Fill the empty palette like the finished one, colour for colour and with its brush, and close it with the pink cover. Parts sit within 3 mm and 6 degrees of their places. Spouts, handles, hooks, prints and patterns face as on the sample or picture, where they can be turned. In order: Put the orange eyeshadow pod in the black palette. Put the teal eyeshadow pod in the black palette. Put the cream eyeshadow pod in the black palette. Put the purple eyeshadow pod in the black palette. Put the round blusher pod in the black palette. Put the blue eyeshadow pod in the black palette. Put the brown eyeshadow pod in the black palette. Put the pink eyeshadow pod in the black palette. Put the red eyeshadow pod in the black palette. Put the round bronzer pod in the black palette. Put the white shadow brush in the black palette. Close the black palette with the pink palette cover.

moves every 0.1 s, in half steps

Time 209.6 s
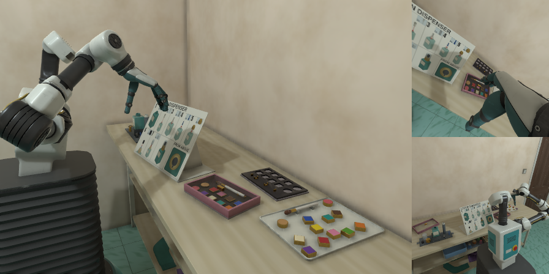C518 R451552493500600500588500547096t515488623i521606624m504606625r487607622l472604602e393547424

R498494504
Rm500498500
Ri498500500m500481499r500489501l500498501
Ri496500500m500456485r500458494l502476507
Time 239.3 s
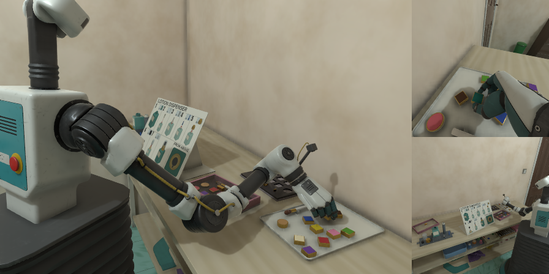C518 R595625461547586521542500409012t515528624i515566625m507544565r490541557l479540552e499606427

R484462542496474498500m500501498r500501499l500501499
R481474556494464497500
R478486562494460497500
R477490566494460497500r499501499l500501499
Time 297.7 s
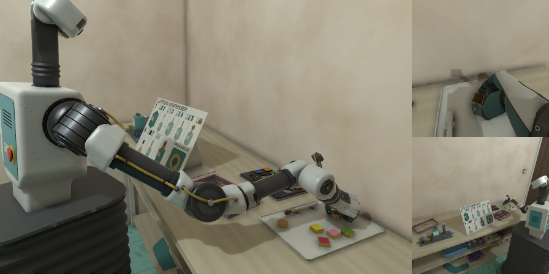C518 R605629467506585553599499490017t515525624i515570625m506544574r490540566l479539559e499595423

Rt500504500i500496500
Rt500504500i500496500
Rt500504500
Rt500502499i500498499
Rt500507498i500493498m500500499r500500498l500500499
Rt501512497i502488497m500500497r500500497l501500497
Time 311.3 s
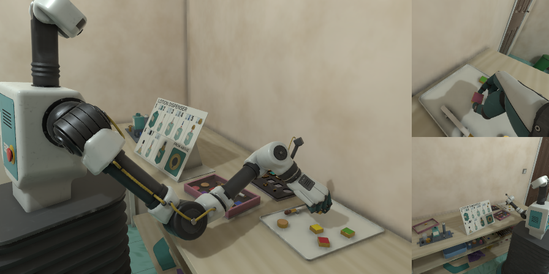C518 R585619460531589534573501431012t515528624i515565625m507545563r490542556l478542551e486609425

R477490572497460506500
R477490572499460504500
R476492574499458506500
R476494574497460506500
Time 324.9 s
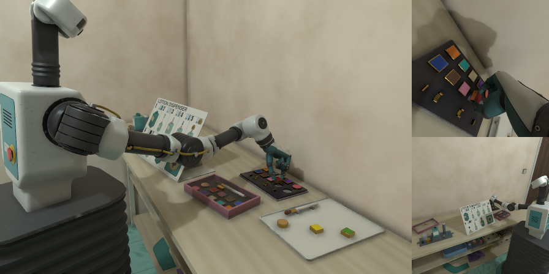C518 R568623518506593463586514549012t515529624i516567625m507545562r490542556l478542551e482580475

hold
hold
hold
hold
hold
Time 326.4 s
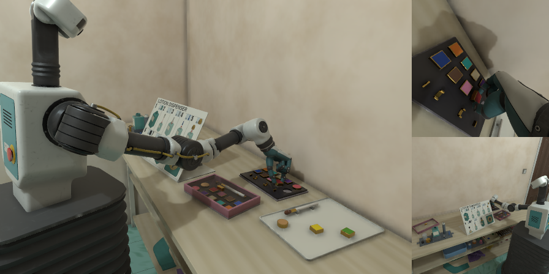C518 R569626518507593463585514552012t516529624i515566625m507545562r490543556l478542551e482582474

R502498496498500498500
R500498498497500494500t500513497
R496498499496500485500
R492500501495500477500t500510498i502490498
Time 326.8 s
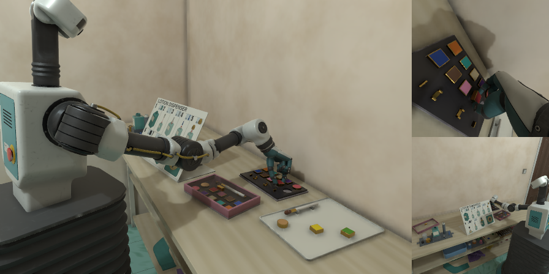C518 R569626517511592461585511551012t516528624i515566625m507545562r490543556l478542551e481583474

R490502501493500475500t500504499i500497499
R488502500493500477500t500499500i500502500
R492500501496500483500t500497500i499503500
R494500501i500502500
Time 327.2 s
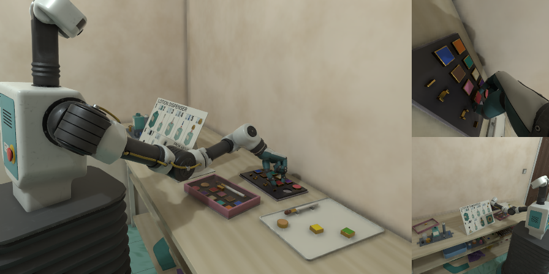C518 R568627517524588458586501551014t516527624i515568625m507545562r490543556l478542551e476591473

hold
R496498499
hold
Rt501499500
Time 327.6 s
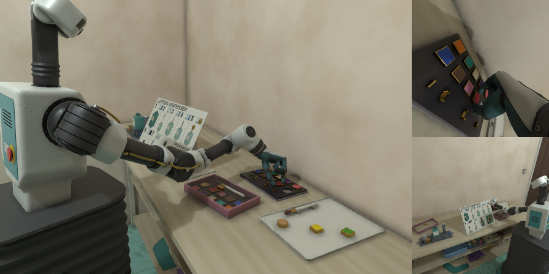C518 R568627518526587458586499551017t515526624i515569625m507545562r490543556l478542551e476591473

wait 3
Rt502500500
hold
R496490499
R498476500
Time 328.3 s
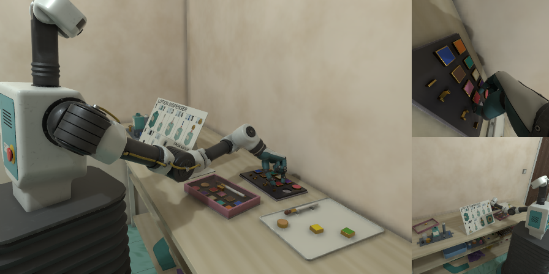C518 R568627517525587458586500551017t516525624i515569625m507545562r490543556l478542551e476591473

R498454498t500499500m500499502r500499501l500499501
R497428494t499499500m500499505r500500503l500500503
R494422485504504501500t498494500i500505500m500499506r500498506l500499504
R492434471510510499500m500500506r500499503l501498506
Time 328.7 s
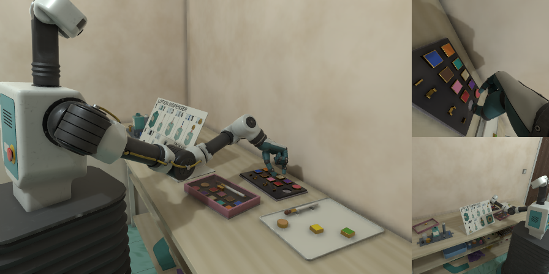C518 R568615516525588459586499550018t516524624i515570625m507544567r490542559l478542553e476590474

R492458457518518500500i500505500m500500506r500497504
R493476449524524501500m500500505r500498504l500499502
R491486442526526499500l500500502
R490492438526526499500m499500502
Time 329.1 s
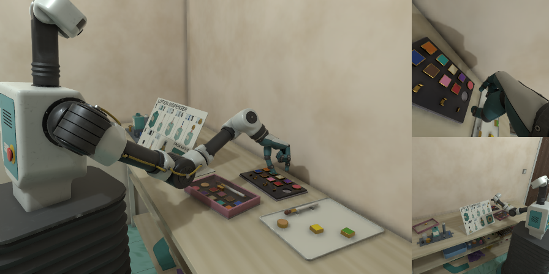C518 R567610509520592468592493539025t515519624i515575625m507544573r490539564l478540557e476596468

R488494436526528499500r500501501
R490494436528528500500r500501501
R490496436528528500500
R490496436528526502500r500500501l501499501
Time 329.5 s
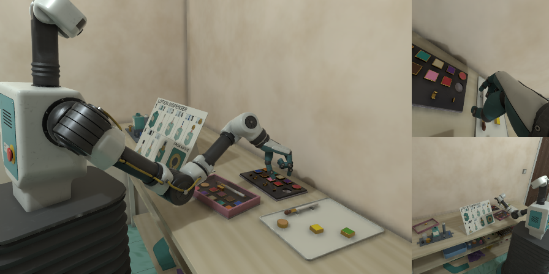C518 R565610496516597483597487519025t515519624i515575625m506544574r490540565l478540559e476605458

R488496436526526501500
R488496436526528499500
R488496438526528499500
R488496436526526499500
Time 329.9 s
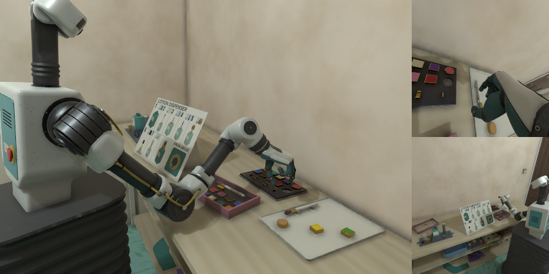C518 R563610484515599499599485497025t515519624i515575625m506544574r490540566l479539560e477611446

R488496436526526499500
R488498436528526500500
R488498436528526500500
R486498438526526501500
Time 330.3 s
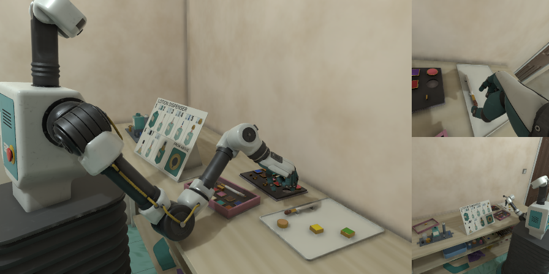C518 R561610470517597518596488474025t515519624i515575625m506544574r490540566l479539560e478615430

R488496438526528501500
R488498440528528500500
R489506444528526500500
R488514450526524499500
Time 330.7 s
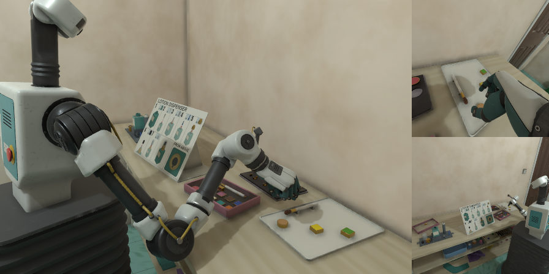C518 R559611458522592533589495455025t515519624i515575625m506544574r490540566l479539560e479615409

R491528461520520501500
R492546471
R494550485
R495542493500500500500
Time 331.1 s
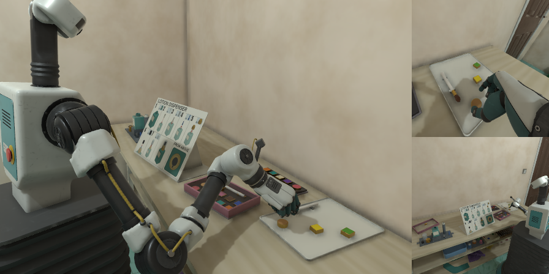C518 R558619452524589539585500447025t515519624i515575625m506544574r490540566l479539560e475613395

R496524499
R498510500
hold
hold
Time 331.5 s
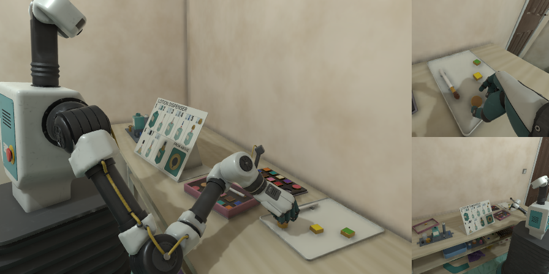C518 R558623452524589539585500447025t515519624i515575625m506544574r490540566l479539560e473614394

hold
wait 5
R498508502
R498520504
R498526502
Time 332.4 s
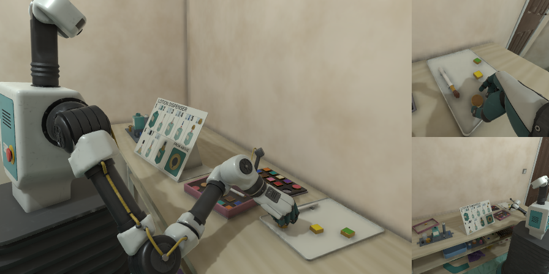C518 R558626452524589539585500447025t515519624i515575625m506544574r490540566l479539560e472615395

R498522502
R498512500
hold
hold
Rt500504500i500496500
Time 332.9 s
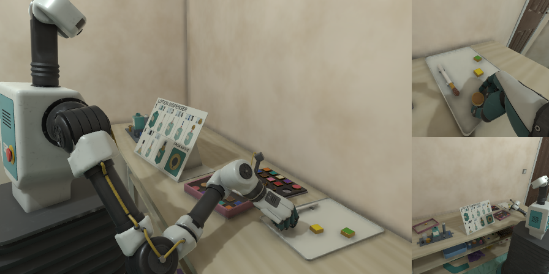C518 R558628452524589539585500447025t515519624i515575625m506544574r490540566l479539560e471616395

hold
Rt500504500i500496500
Rt500503500i500496500
Rt500503500i500496500
Rt500503500i500496500
Rt500503500i500495500
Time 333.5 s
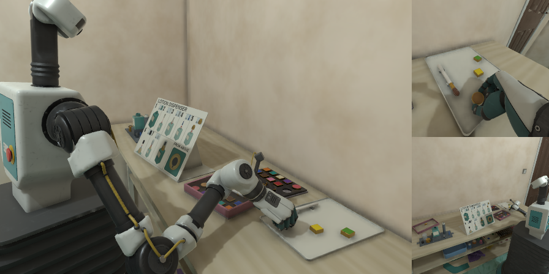C518 R558628452524589539585500447017t515524624i515570625m506544574r490540566l479539560e471616395

Ri500497499
Rt501508498i501492498m500500498r500501498l500500498
Rt501513497i502487497m501500497r500500497l501500497
Rt501514497
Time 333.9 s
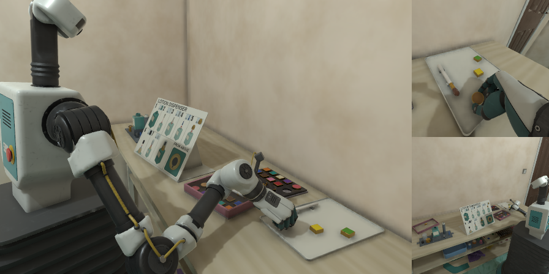C518 R558628452524589539585500447016t515525624i516569625m506544572r490540565l479539558e471616395

Ri502486497m500500497r500500497l501500497
Rt501514497m500500497r500500497
Ri501486496m500500497l500500497
Rm500500497r500500497
hold
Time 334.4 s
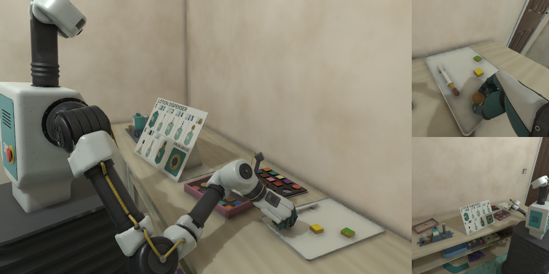C518 R558628452524589539585500447015t515526624i515568625m507544568r490540560l479539554e471616395

R498488502m500500497r500501497l500501498
R498476502
R499456504m500500497
R500436512r499501498l500501499
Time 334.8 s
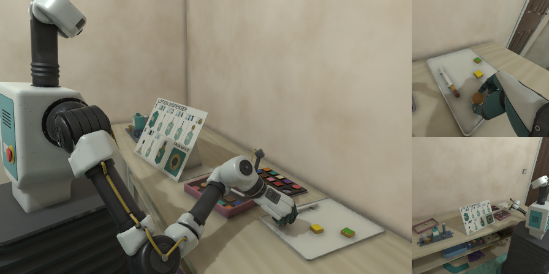C518 R558624453525589539585500447015t515525624i515568625m507544565r491541558l479540552e473615395

R508430533502502502500
R516440563505508505500m500501499l500501499
R525458588507514507500
R527474604507516509500r500502499l500501499
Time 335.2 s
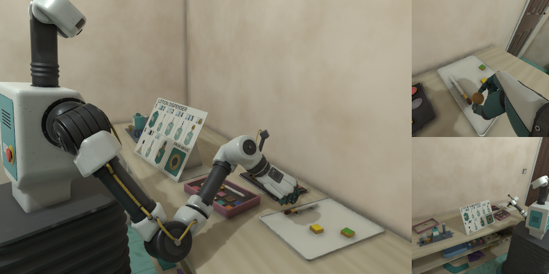C518 R561614461524588540583503444016t515525624i515568625m506545563r490541556l478541551e478616416

R528484609505516509500
R527490606505514507500
R527496602507514507500
R527504602507514507500
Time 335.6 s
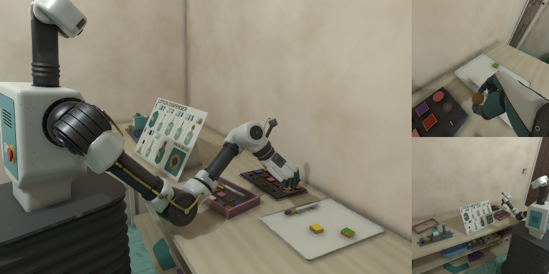C518 R568612485522588541575511435016t515525624i515568625m506545563r490543556l478542551e479609446

R526510596507514507500
R521518583505514505500
R516526565505512505500
R508536543
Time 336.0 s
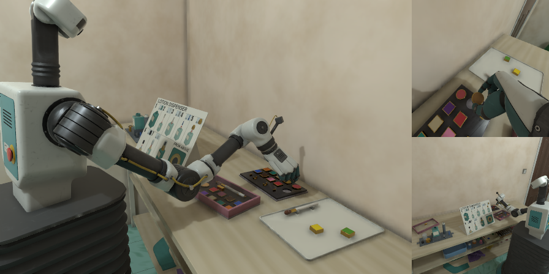C518 R573615501522588543569517430016t515525624i515568625m506545563r490543556l478542551e481599460

R503538523
R501534510
R498522502
hold
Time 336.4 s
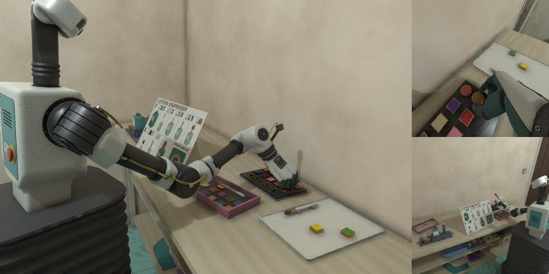C518 R574623506522587543568518429016t515525624i515568625m506545563r490543556l478542551e480599461

hold
hold
R498496500
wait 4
R496500499502502500500
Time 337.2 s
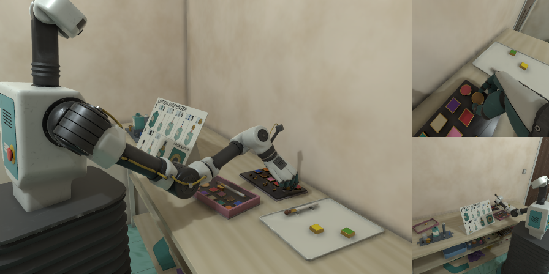C518 R574623506522587543568518429016t515525624i515568625m506545563r490543556l478542551e480599461

R496504498
R498506498t500514496i502487497
R498506498
R498504500
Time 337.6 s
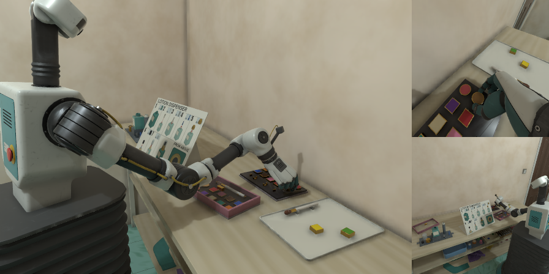C518 R574625505522587544567519428016t515526624i515568625m506545563r490543556l478542551e480600461

R498504498
R500500498
R501500496
R501500496
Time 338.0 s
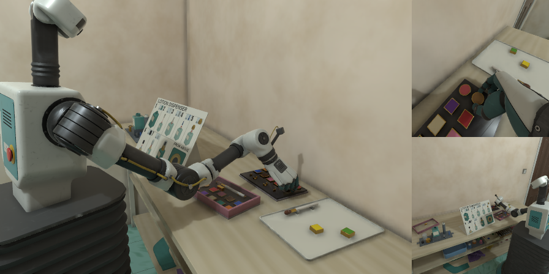C518 R574626505522587544567519428016t515526624i515568625m506545563r490543556l478542551e480600461

R499500496497500496500
R496500499491500491500
R494500503486500486500t501511498i501490498
R493502507482500484500t500504499i500497499
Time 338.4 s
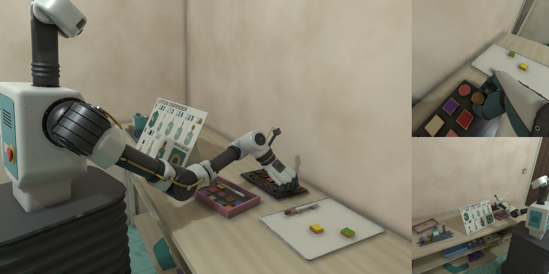C518 R574626505528588538568509427016t515525624i515568625m506545563r490543556l478542551e478601461

R491500507484500486500t500499500i500501500
R493500505491500491500t500497500i500503500
Rt500496500i500504500
hold
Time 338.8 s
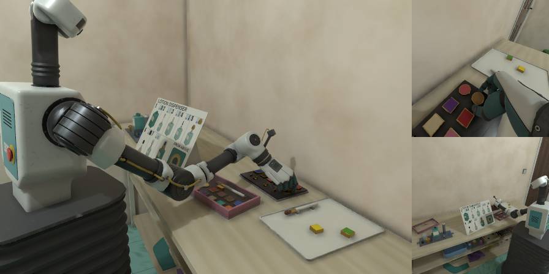C518 R574627505533588533568501427021t515522624i515571625m506545563r490543556l478542551e476601463

Rt500497500
Ri500502500
Rt500498500
hold
Ri500502500
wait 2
Rt499499500i500501501
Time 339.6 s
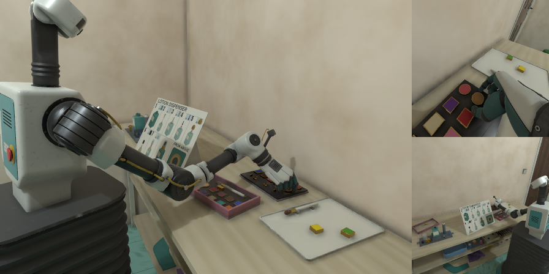C518 R574627505533588533568501427024t515520624i516573625m506545563r490543556l478542551e476602463

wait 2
Rt500501500
R496492499
R496480498
R500468488498502500500m500500501r500499501l500500501
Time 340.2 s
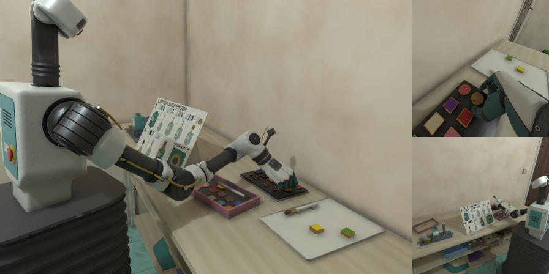C518 R574625505533589533568501427024t514520624i516573626m506545563r490543556l478542551e476602463

R504458468498508502500m500499505r500498504l500498504
R507458444498516504500m500500506l500499503
R510468421495522505500t501500500m500500506r500499507l501498505
R512480407493524505500t501504500i500493499m500499507r500499507l501499506
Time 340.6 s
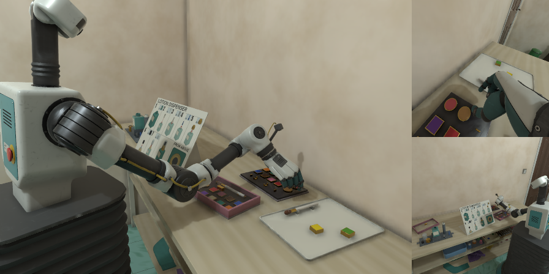C518 R576619492534590526559501419024t515520624i516573626m506545569r490541562l478540555e479601460

R512490405495524507500
R511496415495522505500
R507502428495520505500t500503500i499498500
R504508450496514503500t500503500
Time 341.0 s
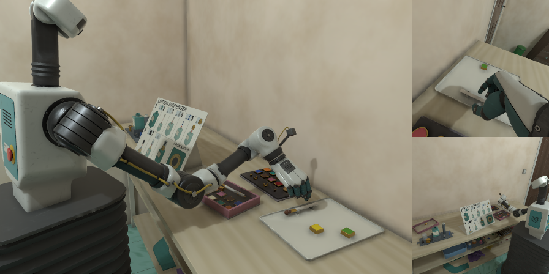C518 R578619476534592519547501412015t515525624i515567625m507543574r490540566l479539559e484602452

R502512470498508502500
R500514486t500502500i501496500
R499508496i500499500
Rt500503499i501495499
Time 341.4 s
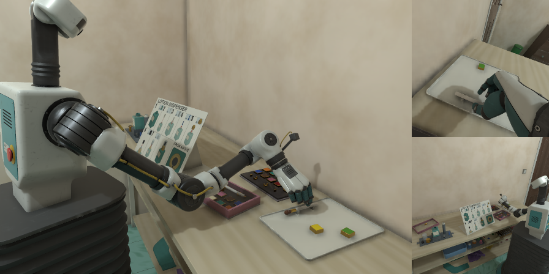C518 R579622473534593517545500411012t515527624i516565625m507543574r490540566l479539559e484603450

Rt500501500i500501500
hold
hold
Ri499501500
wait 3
R498506500
R498518502
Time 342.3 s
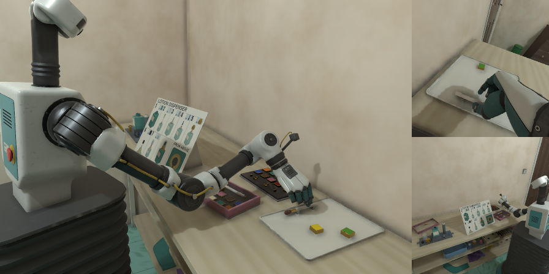C518 R579622473534593517545500411012t515528624i515566625m507543574r490540566l479539559e484603450

R498524502
R498520500
R498510500
R496502499
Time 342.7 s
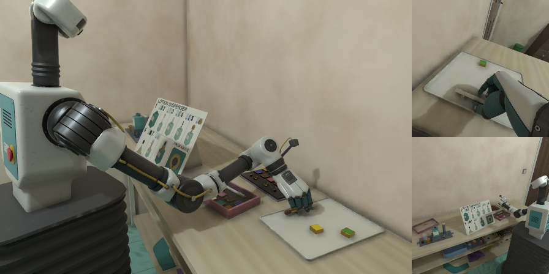C518 R579627473534593517545500411012t515528624i515566625m507543574r490540566l479539559e483604449

hold
Rt500504500i501496500
hold
Ri500496500
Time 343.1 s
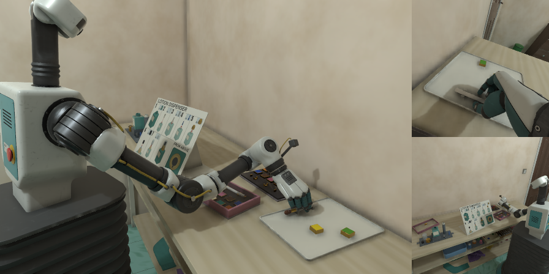C518 R579627473534593517545500411009t515529624i515564625m507543574r490540566l479539559e483604449

Rt500503500i500496500
Rt499503500i500496500
Rt499503500i500496500
Rt500503500i501495500
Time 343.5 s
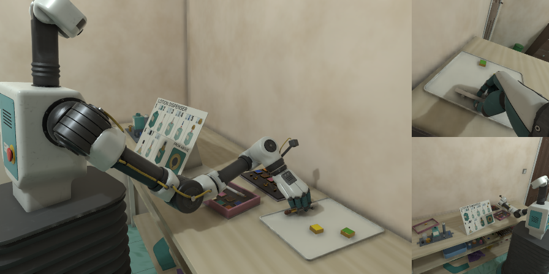C518 R579627473534593517545500411002t515534624i516559625m507543574r490540566l479539559e483604449

Rt500503500i500495500
Rt500504500i500495500
Rt500503499i500497499
Rt501508497i502492496m500500498r500500498l500500498
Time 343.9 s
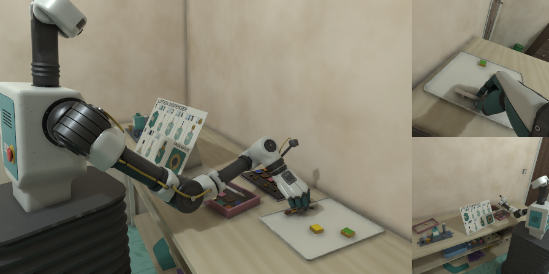C518 R579627473534593517545500411000t515535625i516556626m507543574r490540566l479539559e483604449

Rt501513495i502487494m500500497r500500497l501500497
Rm500500497
Rt501513496m500500497r500500497l501501497
Rm500500497r500500497
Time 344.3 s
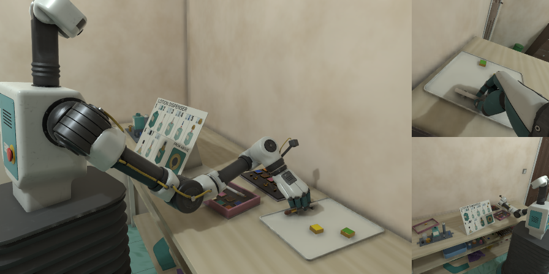C518 R579627473534593517545500411000t515536624i516555625m507543571r490540563l479539557e483604449

Rm500500497l500500498
Rm500500497r500500497l500500498
hold
R498488500m500500497r500501497l500501498
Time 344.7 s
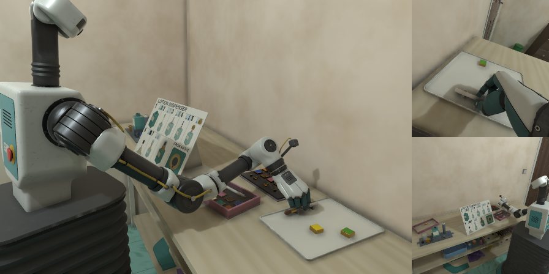C518 R579627473534593517545500411000t515536624i516555625m507544567r490540559l479540554e483604449

R498474502
R493462507498496500500
R488458517498486500500t502513496m500501498r500501498l500501498
R483466526500476500500
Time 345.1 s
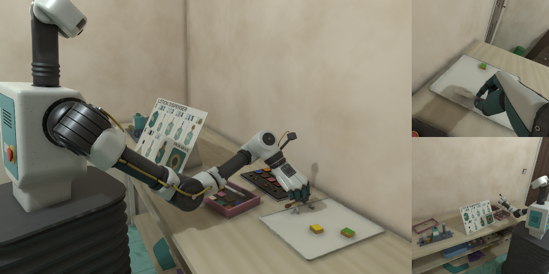C518 R578621475533593518550499414000t515536624i516555625m507544564r490541557l478541551e483603450

R480476530500468500500
R479484534500462500500m500501498r499502499
R479488536500460500500
R477492537500460500500
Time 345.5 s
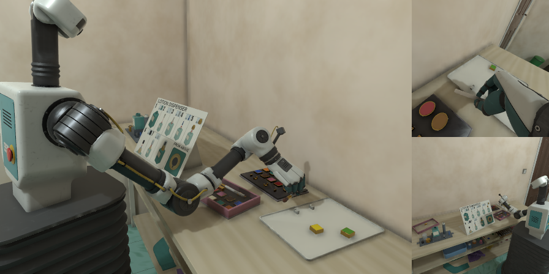C518 R574618483526593526571500429000t515536624i516555625m507546562r490543556l478542551e480606450

R477492539500460498500
R477494539502460498500
R477494539502460500500
R477494537500460500500
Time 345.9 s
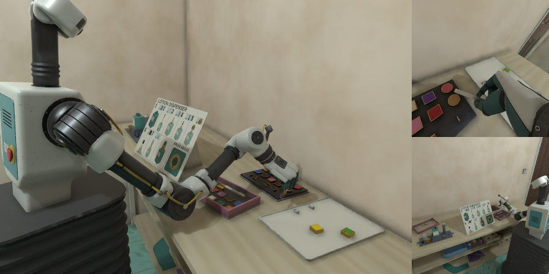C518 R570618490519593532586500449000t515536624i516555625m507546562r490543556l478542551e477609448

R477494537500462500500
R477496539500462500500
R477496539500460500500
R479496540500460500500
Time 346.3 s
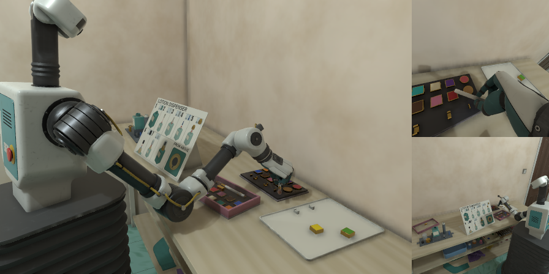C518 R565618499508593536597500478000t515536624i516555625m507546562r490543556l478542551e476611448

R479496538502462500500
R479498540502462500500
R477498537500460500500
R477498539500460498500
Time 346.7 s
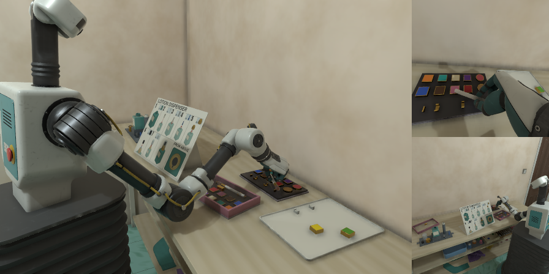C518 R560618507498593537600500505000t515536624i516555625m507546562r490543556l478542551e476610449

R479498540500460498500
R476500541502462500500
R476500543502462500500
R476504541500462500500
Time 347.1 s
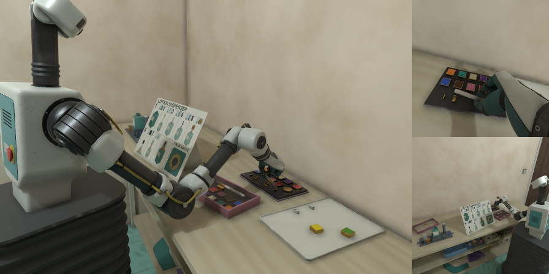C518 R556619515488593536595500532000t515536624i516555625m507546562r490543556l478542551e477609450

R481506534500464500500
R487510524500472500500
R490514513500484500500
R493514507500494500500t503513496
